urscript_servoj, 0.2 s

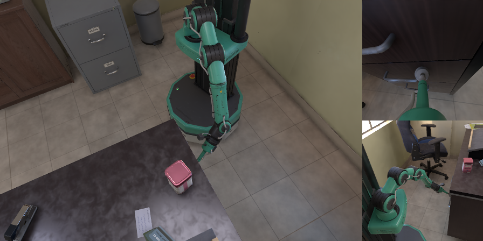R joints -58 62 43 44 -95 42 -25, 529 404 521, 79 0 -61, -15 -97 -20, 40. Torso joints 500. Camera 804 737 1670, -32 -43 -84, -71 70 -8
servoj([-1.0094, 1.0776, 0.7528, 0.7750, -1.6583, 0.7369, -0.4390])
rq_move(0)
set_torso([0.500])

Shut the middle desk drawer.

servoj([-1.0014, 1.0792, 0.7491, 0.7717, -1.6609, 0.7315, -0.4429])
